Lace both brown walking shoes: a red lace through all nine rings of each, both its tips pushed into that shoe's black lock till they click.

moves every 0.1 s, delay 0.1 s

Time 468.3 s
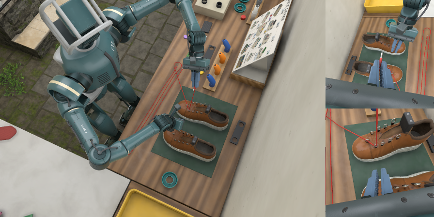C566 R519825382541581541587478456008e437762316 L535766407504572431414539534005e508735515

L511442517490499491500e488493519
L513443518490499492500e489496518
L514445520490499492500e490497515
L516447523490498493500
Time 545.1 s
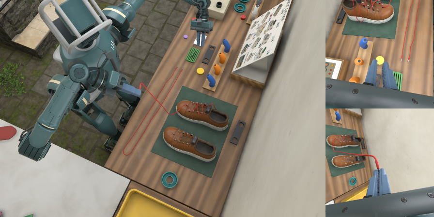C566 R484709367581558499557421477002e396716316 L547802486499580440412528539013e480757552

R530481545506494499500e533476521 L503498514501500501500
R530484547506494500500e533478523 L502498512
R531487547506494500500e533480525 L502499509
R531492547506495499500 L501500507
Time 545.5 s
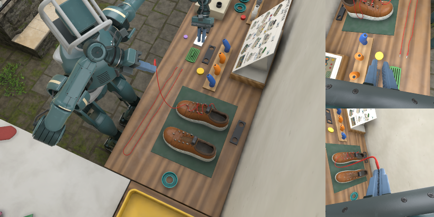C566 R497702387581558511559423475002e411705326 L548801490499581441412527539013e479757552

R532495546506496499500 L501500504
R532498547506496500500 L500500502
R531500544505496501500
R519501527503497500500 L500500500
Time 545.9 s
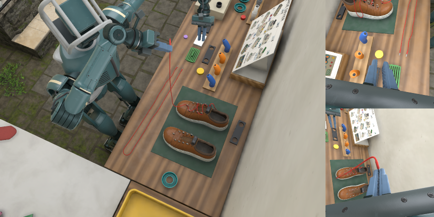C566 R509702404579558519561425473002e426701338 L548801491499581441412527539013e479757553

R506500509
R499499499501500499500
hold
hold
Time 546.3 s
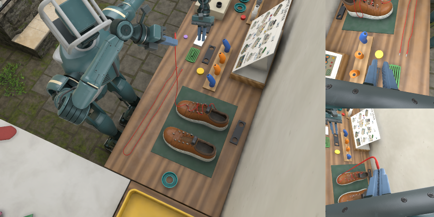C566 R511702407580557520560425472002e427701339 L548801491499581441412527539013e479757553

hold
hold
R499500499
hold
